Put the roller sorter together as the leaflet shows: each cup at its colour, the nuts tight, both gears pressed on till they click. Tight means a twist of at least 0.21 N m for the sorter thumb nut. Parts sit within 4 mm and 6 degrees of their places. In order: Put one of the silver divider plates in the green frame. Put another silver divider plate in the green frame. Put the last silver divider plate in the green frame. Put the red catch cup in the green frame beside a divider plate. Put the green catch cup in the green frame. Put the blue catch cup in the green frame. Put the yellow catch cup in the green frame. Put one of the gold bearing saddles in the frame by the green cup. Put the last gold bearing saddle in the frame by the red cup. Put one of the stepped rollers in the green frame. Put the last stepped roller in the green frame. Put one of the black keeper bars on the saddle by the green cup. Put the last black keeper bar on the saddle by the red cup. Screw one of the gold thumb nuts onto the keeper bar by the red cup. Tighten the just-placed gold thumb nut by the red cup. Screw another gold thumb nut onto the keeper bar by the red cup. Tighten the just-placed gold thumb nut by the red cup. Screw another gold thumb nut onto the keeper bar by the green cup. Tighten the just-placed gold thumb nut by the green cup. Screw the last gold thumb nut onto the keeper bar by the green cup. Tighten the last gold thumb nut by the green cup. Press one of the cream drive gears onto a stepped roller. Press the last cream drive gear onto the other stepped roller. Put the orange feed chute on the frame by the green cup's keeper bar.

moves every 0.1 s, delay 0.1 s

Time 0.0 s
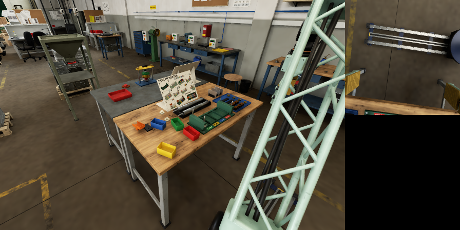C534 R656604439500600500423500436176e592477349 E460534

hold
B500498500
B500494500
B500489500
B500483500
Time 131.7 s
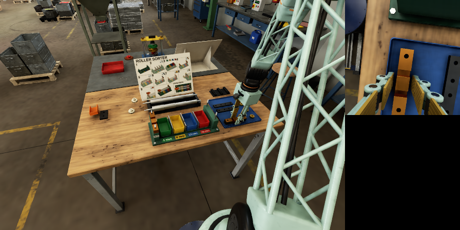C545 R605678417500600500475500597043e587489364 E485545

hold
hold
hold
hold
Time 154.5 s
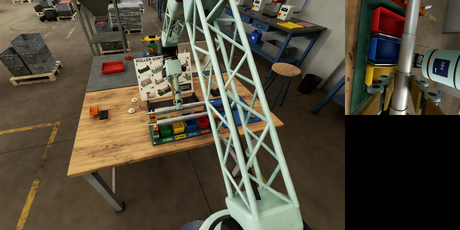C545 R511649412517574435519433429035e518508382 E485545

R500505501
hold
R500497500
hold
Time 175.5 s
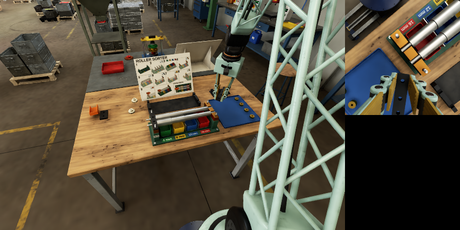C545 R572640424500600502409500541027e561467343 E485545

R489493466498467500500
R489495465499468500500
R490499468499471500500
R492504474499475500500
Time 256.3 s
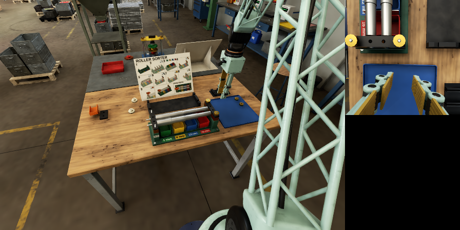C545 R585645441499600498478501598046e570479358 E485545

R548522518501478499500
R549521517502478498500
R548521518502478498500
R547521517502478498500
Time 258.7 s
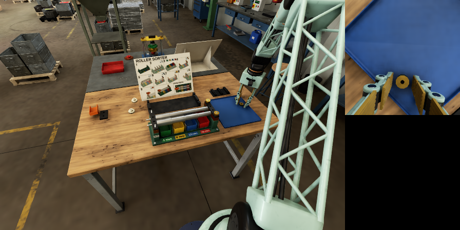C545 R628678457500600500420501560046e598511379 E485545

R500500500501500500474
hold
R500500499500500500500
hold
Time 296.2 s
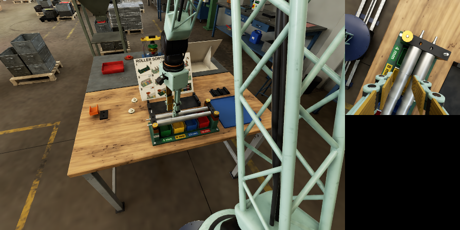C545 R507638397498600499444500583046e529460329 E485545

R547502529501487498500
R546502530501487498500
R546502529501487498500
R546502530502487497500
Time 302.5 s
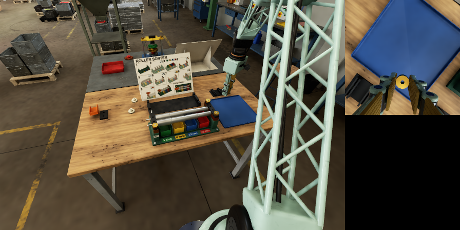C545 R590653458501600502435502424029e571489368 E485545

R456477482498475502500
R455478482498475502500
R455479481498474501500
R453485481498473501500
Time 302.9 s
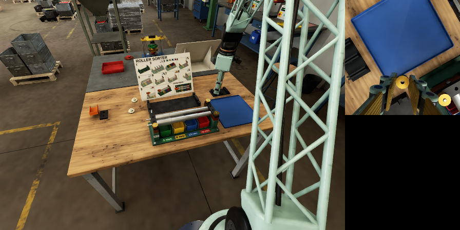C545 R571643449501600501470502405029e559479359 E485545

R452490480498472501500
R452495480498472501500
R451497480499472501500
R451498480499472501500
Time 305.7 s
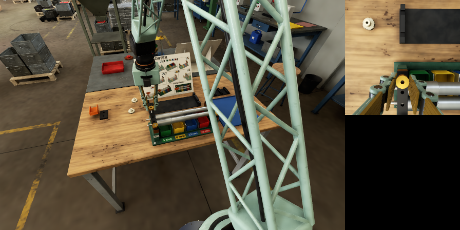C545 R472643407500600500599500513029e507470338 E485545

R500505500
R500504500
R500504500
R500504501
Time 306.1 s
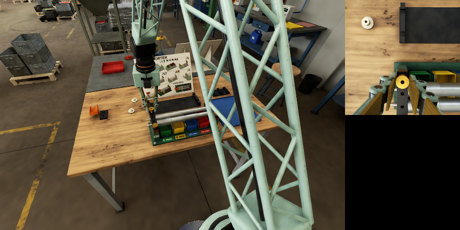C545 R472646407500600500599500513029e506471339 E485545

R500505501
R500504500
R500504500
R500504500
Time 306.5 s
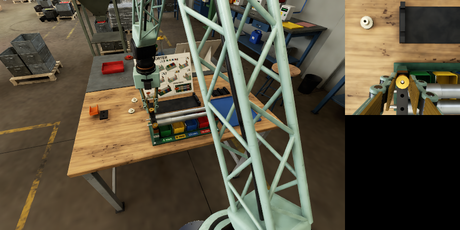C545 R472648408500600500599500513029e506472340 E485545

hold
R500500500
hold
hold
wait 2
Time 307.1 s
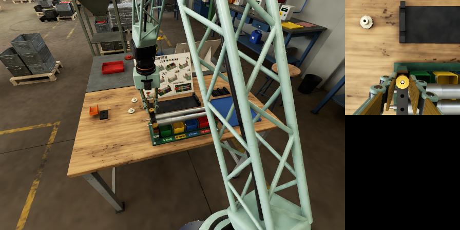C545 R472648408500600500599500513029e506472340 E485545

hold
R500500500500510500500
R500500500500521500500
R500500500500530500500
R500500500500536500500
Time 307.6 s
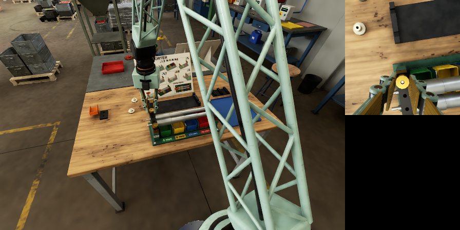C545 R472648408500600500599500484029e506472340 E485545

R500500500500538500500
R500500500499538500500
R500500500500538500500
R500500500500538500500
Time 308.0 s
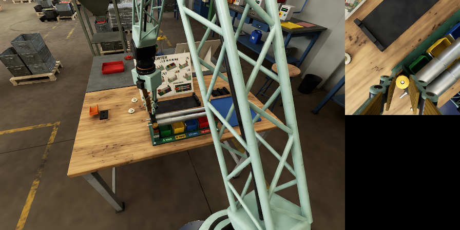C545 R472648407500600500573500432029e506473340 E485545

R500500500500539500500
R500500500500539500500
R500500500500539500500
R500500500500539500500
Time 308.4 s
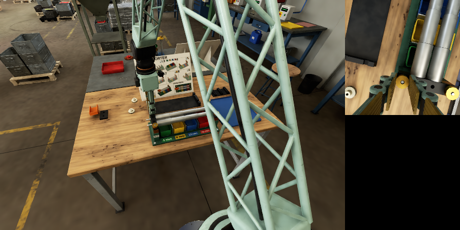C545 R472648408500600500521500402029e506473340 E485545

R500500500500538501500
R500500500500538501500
R500500500500539500500
R500500500500539500500
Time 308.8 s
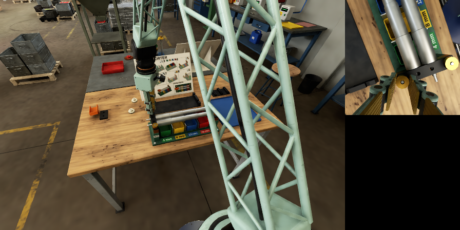C545 R472648408499600500469500405029e506472340 E485545

R500500500500539500500
R500500500500539500500
R500500500500538500500
R500500500500538501500
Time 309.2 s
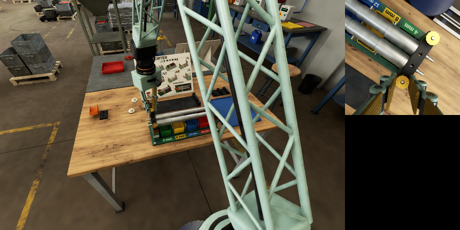C545 R472648408500600500416500445029e506472340 E485545

R500500500500539501500
R500500500499539500500
R500500500499539500500
R500500500500539501500
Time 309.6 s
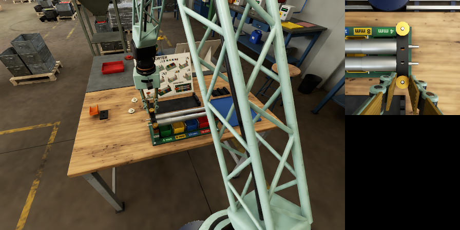C545 R472648408500600500400500495029e506472340 E485545

R500500500500539501500
R500500500500538500500
R500500500500538500500
R500500500500539500500
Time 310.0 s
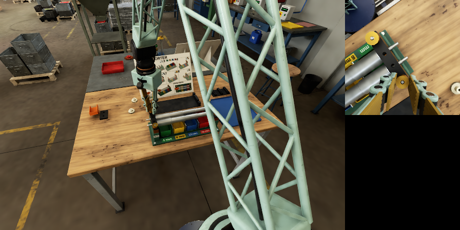C545 R472648408500600501419500559029e506472340 E485545

R500500500499539500500
R500500500500539501500
R500500500500538500500
R500500500500538500500
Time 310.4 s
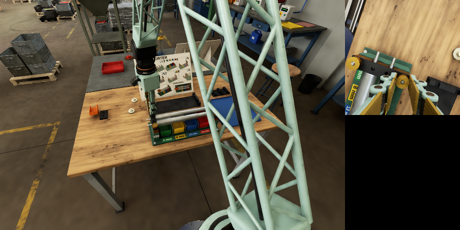C545 R472648408500600500460500592029e506472340 E485545

R500500500500539500500
R500500500500539500500
R500500500500539500500
R500500500500539500500
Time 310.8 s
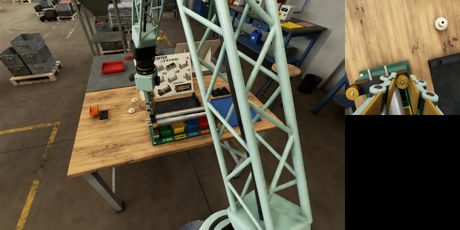C545 R472648408500600500526500597029e506473341 E485545

R500500500500539500500
R500500500500538500510
R500500500500529500500
R500500500500517500500
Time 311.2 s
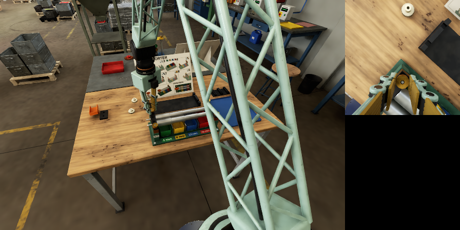C545 R472648408500600500572500569037e506473341 E485545

R500500500500499500500
R500500500500482500500
R500500500500470500500
R500500500500463500500
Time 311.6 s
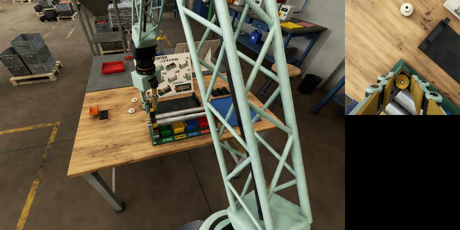C545 R472648408500600500557500582039e506473341 E485545

R500500500500460500500
R500500500500460500500
R500500500500461500500
R500500500500461500500
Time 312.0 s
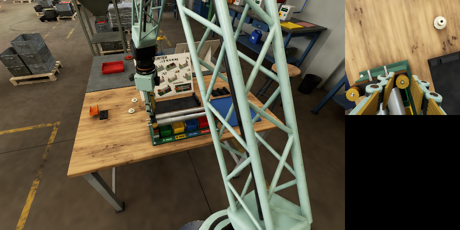C545 R472648408500600500499500600039e506473340 E485545

R500500500500460500500
R500500500500460500500
R500500500500461500500
R500500500500461500500
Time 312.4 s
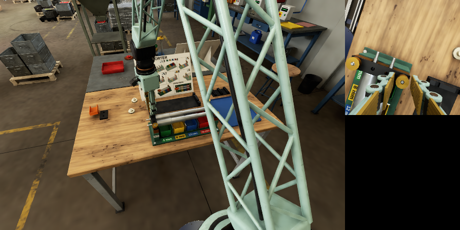C545 R472648408500600500447500585039e506473340 E485545

R500500500500460500500
R500500500500460500500
R500500500500461500500
R500500500500461500500
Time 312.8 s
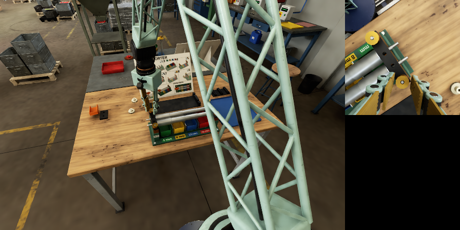C545 R472648408500600501408500538039e506472340 E485545

R500500500500461500500
R500500500500460500500
R500500500500460500500
R500500500500461500500
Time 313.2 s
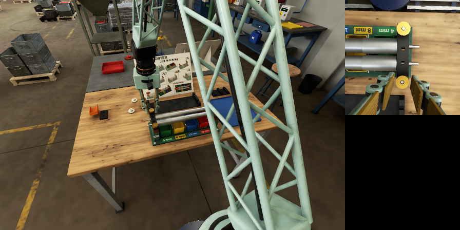C545 R472648408499600500405500470039e506472340 E485545

R500500500500461500500
R500500500500460500500
R501500500500460500500
R501500500500461500500
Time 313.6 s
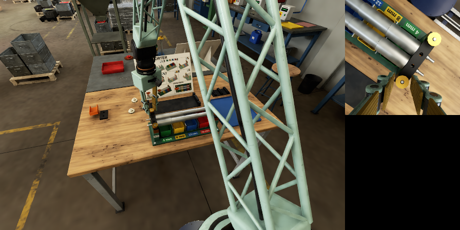C545 R472648408499600500439499420039e506472341 E485545

R500500500500461500500
R500500500500460500500
R500500500500460500500
R500500500501461500500
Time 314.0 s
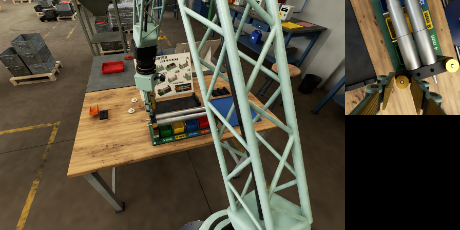C545 R472648408499600499497499400039e506473341 E485545

R500500500501461500500
R500500500500460500500
R500500501500461500500
R500500500500461500500
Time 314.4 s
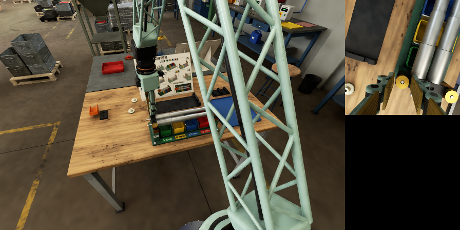C545 R472648408499600500548500412039e506473341 E485545

R500500499500460500500
R500500500500460500500
R500500500500461500500
R500500500500461500500
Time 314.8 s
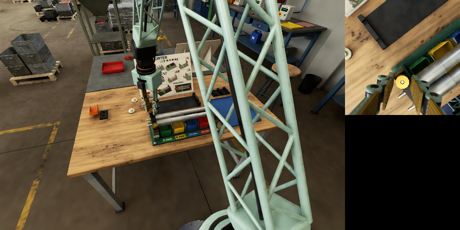C545 R472648408500600499593500463039e506473341 E485545

R500500500500460500500
R500500500500462500481
R500500500501471500500
R500500501501481500500
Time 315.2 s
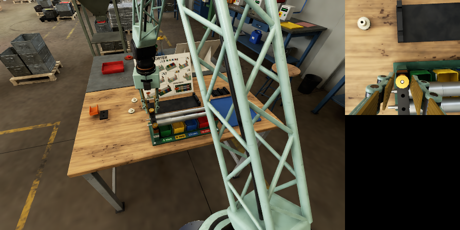C545 R472648408500600500598500518029e506473341 E485545

R500500500500491500500
hold
hold
hold
hold
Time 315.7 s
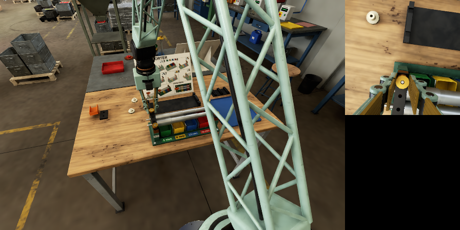C545 R472648408500600500597500526028e506473341 E485545

R500500500500510500500
R500500500500521500500
R500500500500530500500
R500500500500537500500
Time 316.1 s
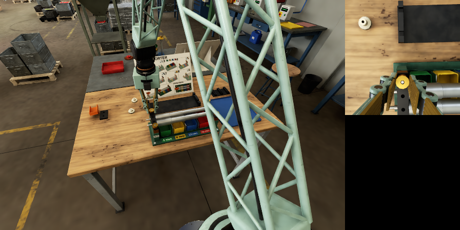C545 R472648408500600500600500497028e506473341 E485545

R500500500500539500500
R500500500500539500500
R500500500500540500500
R500500500500540500500
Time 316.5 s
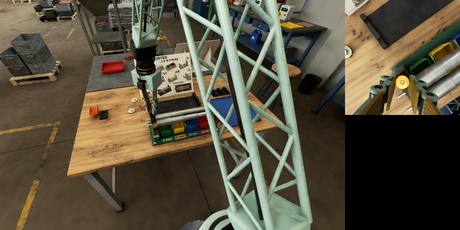C545 R472648408500600500580500439028e506473341 E485545

R500500500500539500500
R500500500500540500500
R500500500500540500500
R500500500500539500500
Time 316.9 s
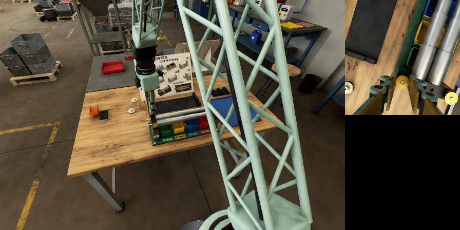C545 R472649408500600500530500405028e506473341 E485545

R500500500500539500500
R500500500500540500500
R500500500500540500500
R500500500500540500500
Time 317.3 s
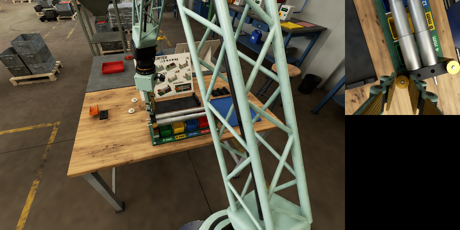C545 R472649408500600500469500405028e506473341 E485545

R500500500500540501500
R500500500500539501500
R500500500500539500500
R500500500499540499500
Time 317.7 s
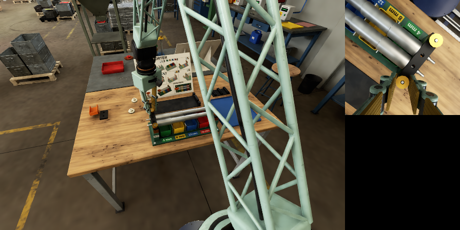C545 R472649408499600500420500440028e506472341 E485545

R500500500500540500500
R500500500500539501500
R500500500500540501500
R500500500500540500500
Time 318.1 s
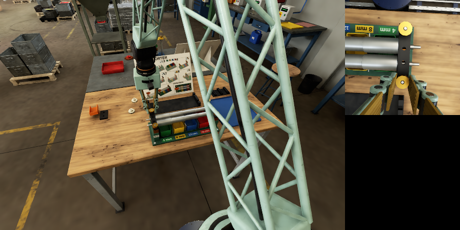C545 R472649407500600500400500498028e506472340 E485545

R500500500500539500500
R500500500500539500500
R500500500500540500500
R500500500500540500500
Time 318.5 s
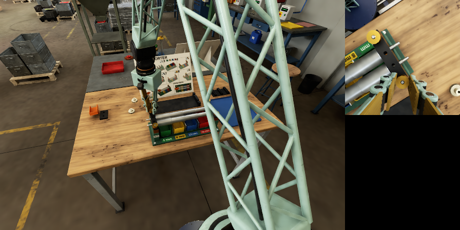C545 R472649408500600501417500556028e506473340 E485545

R500500500500539501500
R500500500500539501500
R500500500500540500500
R500500500500540500500
